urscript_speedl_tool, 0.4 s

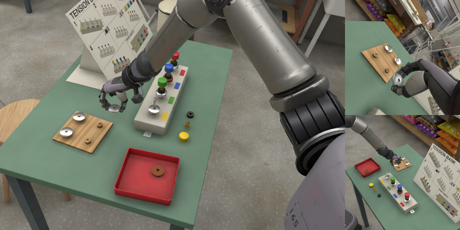R -112 641 665, 0 100 0, -97 0 25, 28, tips 13 18 104, 20 59 105, 5 60 105, -8 34 49. Base. Camera 724, 7 70 71, 100 -10 0

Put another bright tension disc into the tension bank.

speedl(in_tool([-0.088, -0.165, -0.085, 0.00, 0.00, 0.00]), a=5)
rq_move(213)
set_thumb([0.000, 0.000, 0.000])
set_index([0.000, 0.000, 0.000])
set_middle([0.000, 0.000, 0.000])
set_ring([0.000, 0.001, -0.004])
set_base([0.000, 0.000, 0.000])
